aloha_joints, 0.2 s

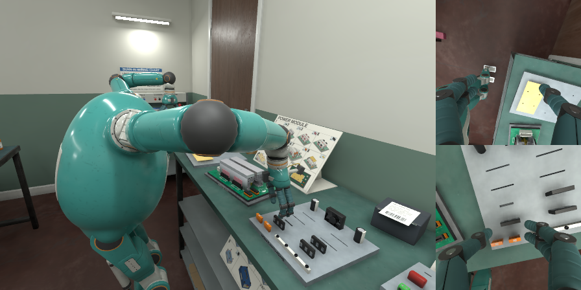R joints 76 103 -72 117 -87 66 -43, 412 -413 90, 17 0 -99, -21 -98 -3, 54, tips 0 -36 145, 12 35 147, -12 35 147. L joints 109 123 -81 132 -66 94 42, 267 403 220, -1 0 -100, 99 15 -1, 105, tips 0 62 145, 12 -61 147, -12 -61 147. Torso joints 465. Base. Camera -19 -864 482, 41 86 -31, 91 -42 2
[1.902, 2.144, -1.410, 2.310, -1.152, 1.644, 0.737, 0.83, 0.000, 0.062, 0.145, 0.012, -0.061, 0.147, -0.012, -0.061, 0.147, 1.326, 1.791, -1.253, 2.049, -1.523, 1.161, -0.745, 0.43, 0.000, -0.036, 0.145, 0.012, 0.035, 0.147, -0.012, 0.035, 0.147, 0.465, 0.000, 0.000, 0.000]

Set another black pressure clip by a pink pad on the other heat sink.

[1.902, 2.145, -1.410, 2.310, -1.152, 1.645, 0.737, 0.84, 0.000, 0.061, 0.145, 0.012, -0.061, 0.147, -0.012, -0.061, 0.147, 1.305, 1.787, -1.262, 2.046, -1.541, 1.136, -0.747, 0.43, 0.000, -0.036, 0.146, 0.012, 0.035, 0.147, -0.012, 0.036, 0.147, 0.465, 0.000, 0.000, 0.000]
